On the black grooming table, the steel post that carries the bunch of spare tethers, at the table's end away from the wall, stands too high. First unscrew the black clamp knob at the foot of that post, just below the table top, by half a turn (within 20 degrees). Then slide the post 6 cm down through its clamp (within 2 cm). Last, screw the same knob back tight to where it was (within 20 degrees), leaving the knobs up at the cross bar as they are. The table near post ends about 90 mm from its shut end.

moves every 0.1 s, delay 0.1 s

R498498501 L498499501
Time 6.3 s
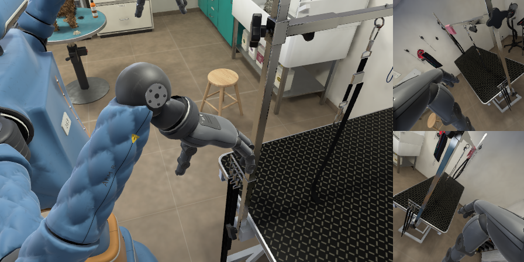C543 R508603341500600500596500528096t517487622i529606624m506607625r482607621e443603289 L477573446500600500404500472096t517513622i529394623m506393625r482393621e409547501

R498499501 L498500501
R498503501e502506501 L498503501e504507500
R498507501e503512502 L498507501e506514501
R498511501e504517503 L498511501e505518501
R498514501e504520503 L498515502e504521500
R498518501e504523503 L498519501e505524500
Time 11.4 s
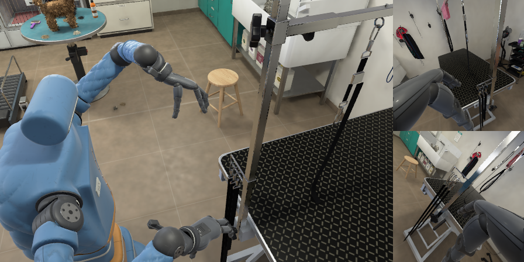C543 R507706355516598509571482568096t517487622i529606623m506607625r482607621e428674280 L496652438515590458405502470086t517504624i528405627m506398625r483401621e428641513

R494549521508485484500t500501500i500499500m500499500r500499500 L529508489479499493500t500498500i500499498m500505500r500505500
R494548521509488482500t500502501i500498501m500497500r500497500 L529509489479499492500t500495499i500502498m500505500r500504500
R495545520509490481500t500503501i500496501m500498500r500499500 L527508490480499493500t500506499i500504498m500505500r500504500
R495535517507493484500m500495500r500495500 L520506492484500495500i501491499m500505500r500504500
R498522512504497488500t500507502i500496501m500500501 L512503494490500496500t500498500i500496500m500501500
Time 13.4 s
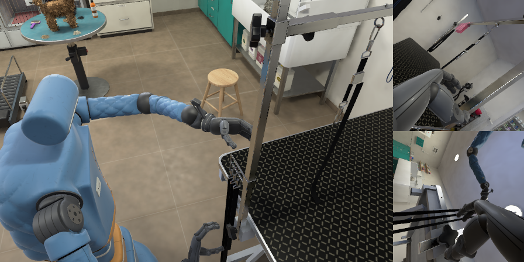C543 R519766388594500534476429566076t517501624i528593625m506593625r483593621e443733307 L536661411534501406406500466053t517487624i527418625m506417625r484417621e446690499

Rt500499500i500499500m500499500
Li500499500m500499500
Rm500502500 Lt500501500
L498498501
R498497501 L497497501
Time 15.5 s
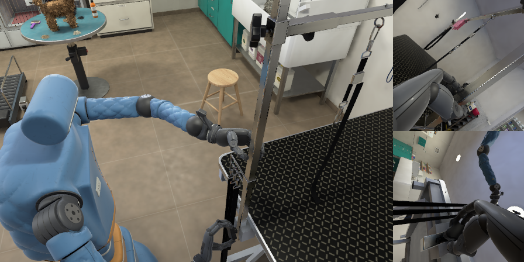C543 R530765392594500535475431567050t517513624i527580625m506579625r485577621e449734314 L541660398535499406406501465025t517474624i525433625m506433625r486433621e449683486

Rt502521496i499488498m500494498 Lt502486495i499507497m500502498r500504499
Rt503532492i498479496m500488497r500496499 Lt503474489i499513494m500505496r500505498
Rr500495499 Lt504471488i499516494m500507497r500506498
Rt503532491i498478496m500486497r500495499 Lm500507497
R500498501494501498500i498478496 Lt504471489i498519494m500510497
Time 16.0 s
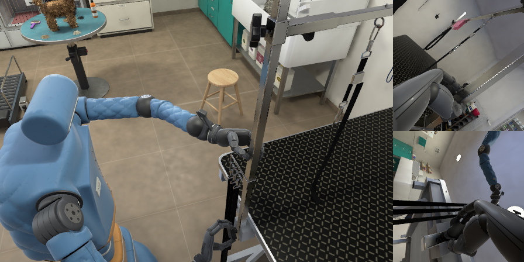C543 R531765392594500534475431568047t517516623i527580625m506580624r485573621e449734314 L541660397535499406406501465019t517470623i525435624m506434624r486435621e449683486

R500498501486501495500t503533491r500496499e505490493
R500499501475500491500 Lt504471488
R500499501465500488500
R500499501457500485500
R500499501453500483500
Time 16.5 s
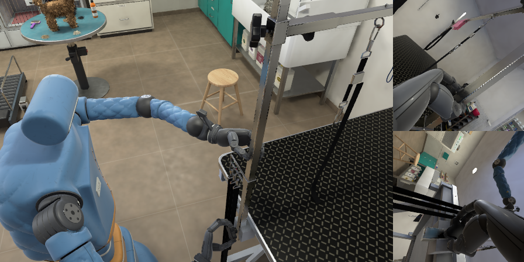C543 R531765392594500534469461587047t518516624i527579625m506579624r485572620e450728308 L541660397535499406406501465019t517471623i525435625m506435624r486435621e449683486

R500499501457500484500
R500499501464499487500
R500499501468499489500
R499499503467499488500
R499500503463499486500
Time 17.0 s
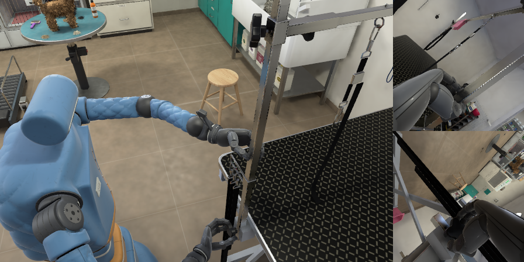C543 R531765392594500534468536588047t519515624i526579625m506578624r485571620e447723302 L541660397535499406406501465019t517471623i525435625m506435624r486435621e449683486

R499500502459500485500t499534491m500489498r500498500
R499500501454500483500e500520519
R500499501451500482500
R500499501450500482500
R500499501449500481500
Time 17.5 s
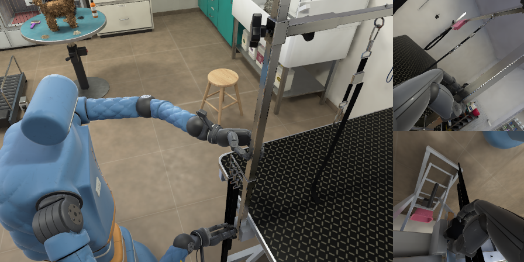C543 R531765392594500534488593534047t518514624i526578625m506577625r485570620e444734309 L541660397535499406406501465019t517470623i525435625m506435624r486435621e449683486

R500499501451500482500
R500499502454500484500
R500499502459500485500
R499499502465500487500
R499499502473500490500
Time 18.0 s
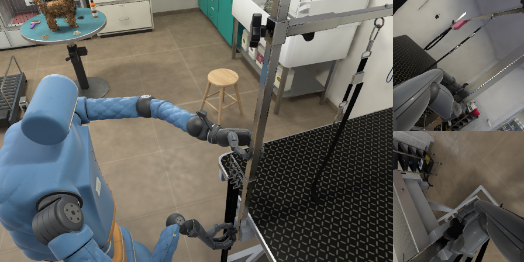C543 R531765392594500534518585451047t519514624i526578625m506577625r485570620e452738322 L541660397535499406406501465019t517471623i525435625m506435624r486435621e449683486

R499499502480500493500
R499499502488500496500t498535490i499480496r500499500
hold
hold
L497504499e500499500
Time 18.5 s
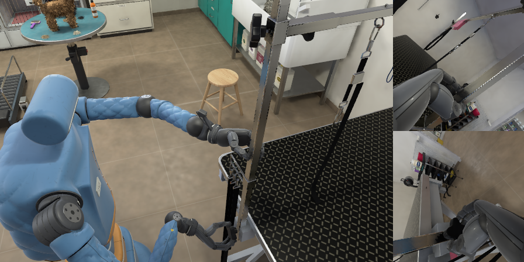C543 R531765392594500534526565429047t519515623i526578625m506577625r485571621e454739326 L541660397535499406406501465019t517471623i525435625m506435624r486435621e449683486

L497511499e500501501
L497520499e500507502
Rt497534491 L497528499e500513502
L498531499e499518501
L498529499e499523498
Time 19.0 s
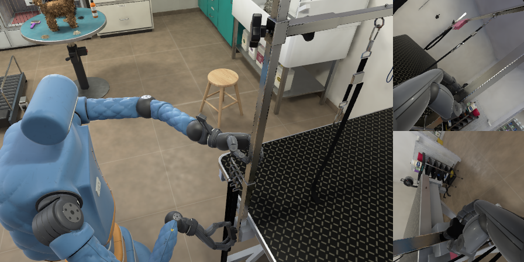C543 R531765392594500534526565429047t519515623i526579625m506578625r485571621e454739327 L541666397535498406406502465019t518470623i525435625m506435624r486435621e449685487

L497526499e498524498
L497520499e498521496
L498513499e499513496
Le500505498
hold
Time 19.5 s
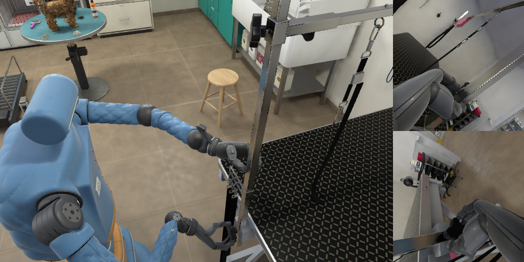C543 R531765392594500534526565429047t518515623i526579625m506578625r485571621e454739326 L541675397535498406406502465019t518470623i525435625m506435624r486435621e448695486

Lt502472489m500509497
R500500502499499500500t496534491i499480496r500499500
R500500502506499502500
R499500502515499505500
R499501502527499510500
R499502503538499514500t502534491i499481496m500488497r500496499
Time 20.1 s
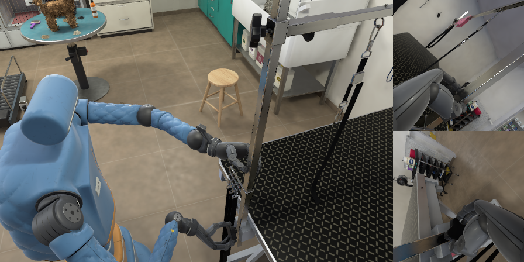C543 R531764391594499534523574437047t513515623i526578625m506579625r485572621e453738325 L541675397535498406406502465019t517470623i525435625m506435624r486435621e448695486

R498502504545499517500t507534492i499483497m500487497
R498501505549499518500
R498500505551499518500t510535492i499484497
R498500505552499518500
R498499505553498519500
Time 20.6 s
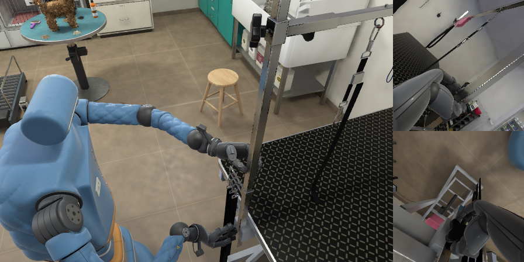C543 R531765391594500533495599513047t510514623i526576624m506579625r485572621e447734311 L541675397535498406406502465019t517470623i525435625m506435624r486435621e448695486

R498498505552498519500t510535491
R498497504547499517500
R499497504542500514500
R500496502542501514500e517480498
R499496501545500516500t510536491r500498500e514491505
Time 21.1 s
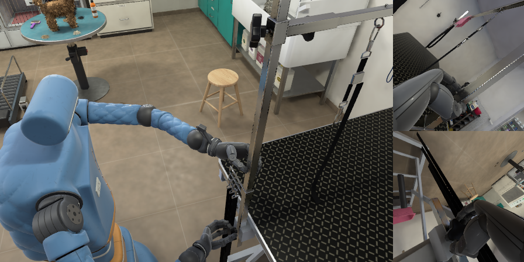C543 R531766392594500534470547583047t512514623i526576625m506578625r485571621e445726302 L541675397535498406406502465019t517470623i525435625m506435624r486435621e448695486

R500496501548499517500
R500497501548500517500
R500497500545500516500t511536491r500498500
R500497500540500514500
R500498500534500512500
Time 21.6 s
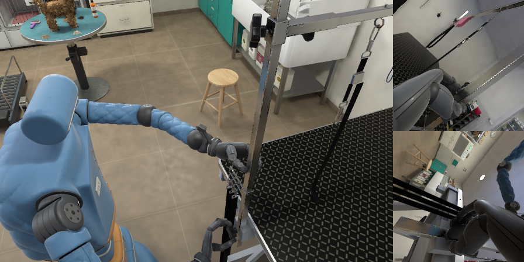C543 R531765392594500534469460586047t514515623i526577625m506579625r485572621e448730309 L541675397535498406406502465019t517470623i525435625m506435624r486435621e448695486

R500498500526500509500t509535491i499481496r499500500e501515518
R500499500518501506500
R500499500510501503500
Lt501472489
Rt510535491r499498499
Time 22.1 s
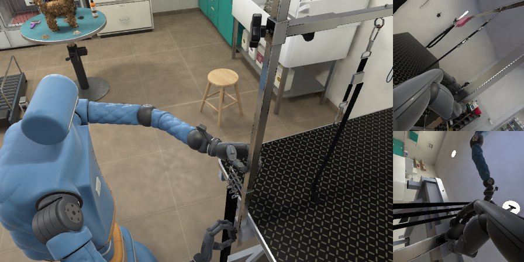C543 R531765392594500534477425562047t515515623i526578625m506579625r485572621e448737316 L541675397535498406406502465019t517470623i525435625m506435624r486435621e448695486

hold
Rt507523496i499487498m500491498r500498500 Lt500481494i499513496m500506498r500504499
R500498499t502506500i500497500m500498500r500500501 L497505499t500496499i500503499m500502499r500501500
R499498499t500499500i500501500m500501500r500501500 L497505500t500501500i500499500m500499500r500499500
Rt500499500i500501500m500501500r500502500 Lt500501500i500499500m500499500r500499500
R498499499t500498500i500502500m500502500r500503500 L497501501t500502500i500499500m500498500r500498500
R497499499t500498500i500502500m500502500r500503500 L496499503t500502500i500498500m500498500r500498500
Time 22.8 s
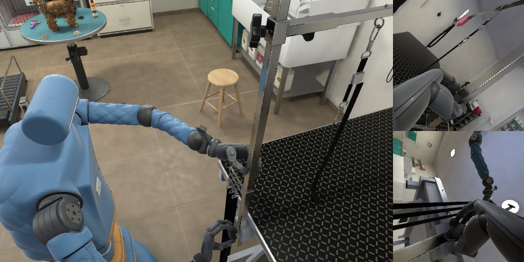C543 R531765392594500534478424561052t514513623i527580625m506582625r485573621e448737316 L541676397534499406406501466023t517472623i525432625m506432625r486433621e448696486

R494498499t501493500i501506500m500506500r499509500 L496499505t500507500i501494500m500494500r499494499
R489498497t502490500i501512500m500512499r499514500 L495499510t500512500i501488499m500488499r499493499
R483498495t502487500i501514500m500514499r498518500 L493499517t500516500i501485499m500484499r499484499
R474498492t501491500i501508500m500508500 L489498527i501490500m500490500r499488500
R466499489t501495500m500501500 L486498534
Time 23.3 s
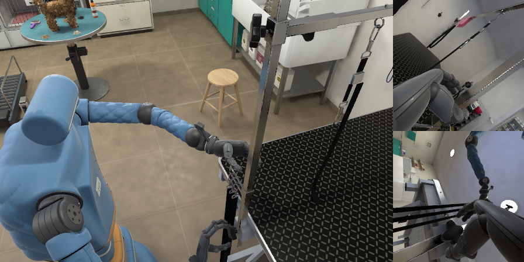C543 R525765390594500534478424561077t516501624i528594625m506595625r484591622e445736313 L539676403534499406406501466051t517486623i527419624m506418624r484420621e447696491

R464499488 L486499536
R467499489t501500500e488492484 L487499533
R474498492 L490499525t500500501
R483498495 L493499517
R492499497 L496499508
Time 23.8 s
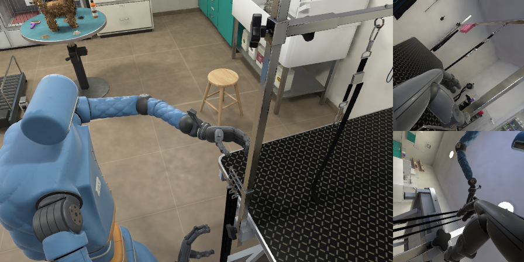C543 R508765384594500534478424561080t517498624i528595625m506595625r483595621e437733303 L533676419535499406406501465058t517490623i527416625m506416625r484416621e442698508

R497499500
hold
hold
hold
hold
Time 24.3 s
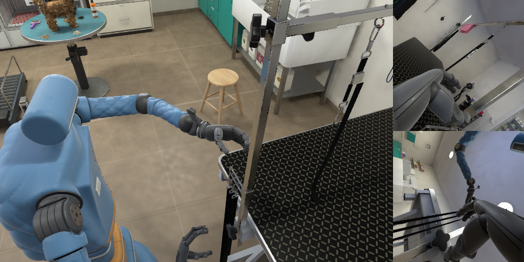C543 R507765384594500534478424561080t517499624i528595625m506594625r483595621e436733302 L533676420534499406406501466057t517490624i527416625m506416625r484416621e441698510

hold
L498499501
hold
